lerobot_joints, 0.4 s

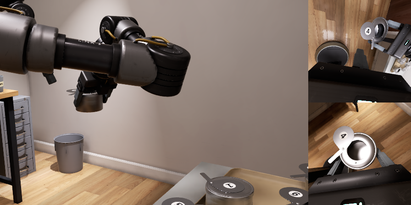R joints 70 51 -58 124 -71 -3 92, 494 -181 124, 26 58 -78, 91 -41 0, 87. L joints 134 -2 -122 116 -26 8 -152, 429 -80 192, 14 -38 -91, -8 -92 37, 0. Torso joints 656. Camera -346 -896 360, 85 49 -22, 50 -87 0
{"right_j1.pos": 70.0, "right_j2.pos": 51.3, "right_j3.pos": -58.3, "right_j4.pos": 123.8, "right_j5.pos": -70.9, "right_j6.pos": -3.4, "right_j7.pos": 91.8, "right_grip.pos": 79, "left_j1.pos": 133.8, "left_j2.pos": -2.2, "left_j3.pos": -122.2, "left_j4.pos": 115.6, "left_j5.pos": -25.6, "left_j6.pos": 8.1, "left_j7.pos": -151.7, "left_grip.pos": 0, "t1.pos": 655.6}

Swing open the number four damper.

{"right_j1.pos": 67.5, "right_j2.pos": 59.7, "right_j3.pos": -56.0, "right_j4.pos": 126.8, "right_j5.pos": -69.2, "right_j6.pos": -1.5, "right_j7.pos": 91.2, "right_grip.pos": 66, "left_j1.pos": 133.8, "left_j2.pos": -2.2, "left_j3.pos": -122.2, "left_j4.pos": 115.7, "left_j5.pos": -25.6, "left_j6.pos": 8.1, "left_j7.pos": -151.6, "left_grip.pos": 0, "t1.pos": 655.6}
